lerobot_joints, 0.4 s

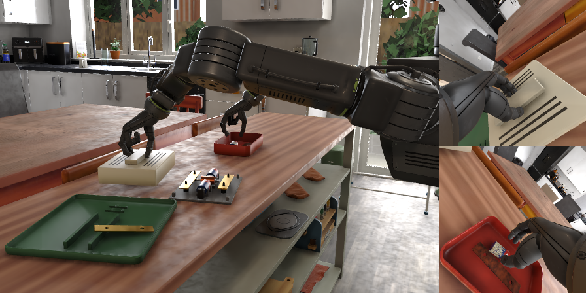R joints 86 28 -84 57 85 -54 -1, 708 -159 59, 1 0 -100, 88 48 1, 34, tips 13 16 105, 20 63 105, 5 63 105, -8 34 55, -18 33 50. L joints 109 36 -121 76 72 -64 80, 669 275 79, 0 0 -100, -85 -53 0, 26, tips 13 -20 104, 20 -59 105, 5 -59 105, -8 -35 48, -18 -34 43. Torso joints 610. Camera -144 932 346, 62 -75 -23, -76 -64 1
{"right_j1.pos": 85.8, "right_j2.pos": 28.1, "right_j3.pos": -83.9, "right_j4.pos": 56.6, "right_j5.pos": 85.1, "right_j6.pos": -53.8, "right_j7.pos": -0.8, "right_grip.pos": 42, "right_thumb_x.pos": 12.9, "right_thumb_y.pos": 16.1, "right_thumb_z.pos": 104.6, "right_index_x.pos": 20.3, "right_index_y.pos": 62.6, "right_index_z.pos": 105.2, "right_middle_x.pos": 5.1, "right_middle_y.pos": 62.6, "right_middle_z.pos": 105.3, "right_ring_x.pos": -8.3, "right_ring_y.pos": 33.6, "right_ring_z.pos": 55.2, "right_little_x.pos": -17.9, "right_little_y.pos": 33.1, "right_little_z.pos": 49.8, "left_j1.pos": 108.8, "left_j2.pos": 35.9, "left_j3.pos": -120.7, "left_j4.pos": 76.4, "left_j5.pos": 71.8, "left_j6.pos": -63.7, "left_j7.pos": 79.6, "left_grip.pos": 33, "left_thumb_x.pos": 12.7, "left_thumb_y.pos": -19.7, "left_thumb_z.pos": 104.4, "left_index_x.pos": 19.7, "left_index_y.pos": -58.7, "left_index_z.pos": 105.4, "left_middle_x.pos": 5.3, "left_middle_y.pos": -58.7, "left_middle_z.pos": 105.3, "left_ring_x.pos": -8.3, "left_ring_y.pos": -34.5, "left_ring_z.pos": 47.9, "left_little_x.pos": -18.1, "left_little_y.pos": -34.2, "left_little_z.pos": 43.4, "t1.pos": 610.2}

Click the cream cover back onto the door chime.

{"right_j1.pos": 85.8, "right_j2.pos": 28.2, "right_j3.pos": -83.9, "right_j4.pos": 56.7, "right_j5.pos": 85.0, "right_j6.pos": -53.8, "right_j7.pos": -0.7, "right_grip.pos": 42, "right_thumb_x.pos": 13.0, "right_thumb_y.pos": 16.0, "right_thumb_z.pos": 104.6, "right_index_x.pos": 20.3, "right_index_y.pos": 62.6, "right_index_z.pos": 105.2, "right_middle_x.pos": 5.1, "right_middle_y.pos": 62.7, "right_middle_z.pos": 105.3, "right_ring_x.pos": -8.3, "right_ring_y.pos": 34.1, "right_ring_z.pos": 55.1, "right_little_x.pos": -17.7, "right_little_y.pos": 33.1, "right_little_z.pos": 49.8, "left_j1.pos": 109.7, "left_j2.pos": 36.3, "left_j3.pos": -120.5, "left_j4.pos": 77.7, "left_j5.pos": 71.9, "left_j6.pos": -64.7, "left_j7.pos": 79.8, "left_grip.pos": 15, "left_thumb_x.pos": 13.8, "left_thumb_y.pos": -37.7, "left_thumb_z.pos": 99.4, "left_index_x.pos": 18.7, "left_index_y.pos": -49.3, "left_index_z.pos": 103.3, "left_middle_x.pos": 4.9, "left_middle_y.pos": -49.2, "left_middle_z.pos": 102.2, "left_ring_x.pos": -8.3, "left_ring_y.pos": -35.5, "left_ring_z.pos": 47.0, "left_little_x.pos": -18.1, "left_little_y.pos": -35.2, "left_little_z.pos": 42.4, "t1.pos": 610.2}
